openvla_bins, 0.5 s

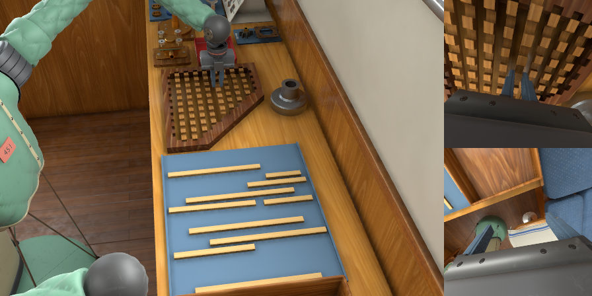R -147 338 793, 0 71 70, 2 70 -71, 110. L -16 -228 1631, 0 72 69, 99 -9 10, 15. Base. Camera 1871, 0 -71 -70

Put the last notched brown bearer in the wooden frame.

128 128 128 128 128 128 255 128 130 133 127 129 127 0 128 128 128
